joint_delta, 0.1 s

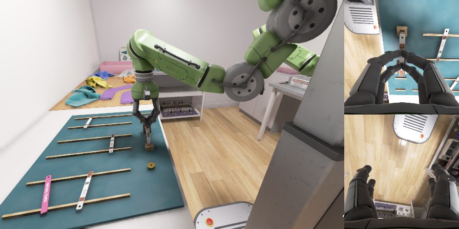R joints -26 -44 71 89 113 156 33, 332 -71 136, 0 0 -100, -28 96 0, 126, tips 18 -74 147, 18 74 147, -18 74 147, -18 -74 147. L joints 63 -42 60 94 121 146 -31, 201 439 96, 0 0 -100, -2 100 0, 0, tips 18 5 146, 18 -7 146, -18 -7 146, -18 8 146. Torso joints 756. Base. Camera -317 451 370, 88 -18 -44, -19 -98 2

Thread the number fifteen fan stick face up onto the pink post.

L499502497501502498503500t500490495i500516492m500517491r500483491 B500500500
